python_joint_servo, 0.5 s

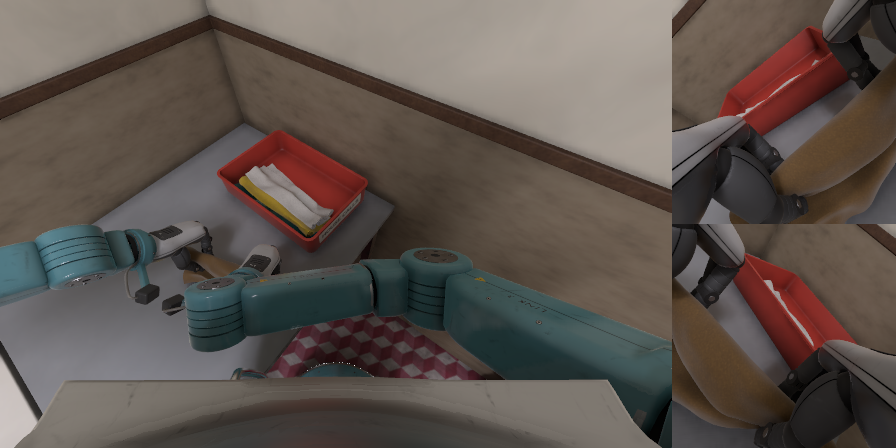R joints 52 -15 -91 93 6 -113 106, 335 139 51, 4 5 -100, 97 -23 3, 14, tips 16 18 125, 24 48 125, 4 47 126. L joints 39 80 -66 130 34 -37 45, 381 274 51, 0 -5 -100, -91 42 -2, 5, tips 15 -26 124, 21 -46 124, 5 -45 125. Torso joints 293. Base. Head 0 57. Camera 144 0 554, 54 0 -84, 0 -100 0
right.servo_j([0.902, -0.258, -1.594, 1.618, 0.113, -1.971, 1.842])
right.gripper.move(0.014)
right.move_thumb(0.016, 0.018, 0.125)
right.move_index(0.024, 0.048, 0.125)
right.move_middle(0.004, 0.047, 0.126)
left.servo_j([0.677, 1.399, -1.155, 2.270, 0.595, -0.649, 0.784])
left.gripper.move(0.005)
left.move_thumb(0.015, -0.026, 0.124)
left.move_index(0.021, -0.046, 0.124)
left.move_middle(0.005, -0.045, 0.125)
torso.move(0.293)
base.move(0.000, 0.000, 0.000)
head.move(-0.001, 1.000)

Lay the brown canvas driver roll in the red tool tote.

right.servo_j([1.143, -0.305, -1.662, 1.658, 0.411, -2.020, 2.032])
right.gripper.move(0.000)
right.move_thumb(0.017, 0.042, 0.120)
right.move_index(0.020, 0.037, 0.120)
right.move_middle(0.005, 0.041, 0.123)
left.servo_j([0.758, 1.463, -1.116, 2.326, 0.776, -0.679, 0.687])
left.gripper.move(0.000)
left.move_thumb(0.016, -0.039, 0.122)
left.move_index(0.020, -0.040, 0.122)
left.move_middle(0.004, -0.044, 0.123)
